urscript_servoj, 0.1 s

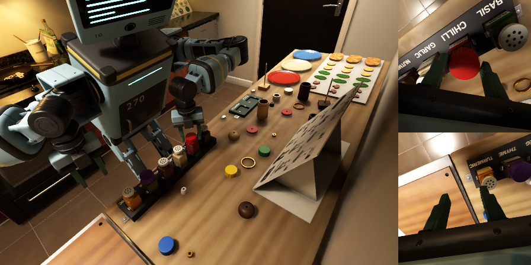R joints 111 84 -64 131 -76 106 -122, 341 -375 1037, 0 1 -100, 16 99 1, 48. L joints 121 11 -94 109 -86 86 -128, 384 -24 943, 1 0 -100, 71 70 0, 53. Torso joints 412. Base. Camera 843 -455 1479, -53 56 -64, 77 62 -10
servoj([1.9411, 1.4592, -1.1150, 2.2857, -1.3250, 1.8471, -2.1239]) # right
rq_move(143) # right
servoj([2.1163, 0.1859, -1.6390, 1.8940, -1.5086, 1.4925, -2.2318]) # left
rq_move(132) # left
set_torso([0.412])
set_base([0.000, 0.000, 0.0000])

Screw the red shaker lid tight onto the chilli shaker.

servoj([1.9309, 1.4604, -1.1235, 2.2873, -1.3336, 1.8379, -2.1261]) # right
servoj([2.1215, 0.1870, -1.6602, 1.8962, -1.5069, 1.4704, -1.7784]) # left
set_torso([0.416])
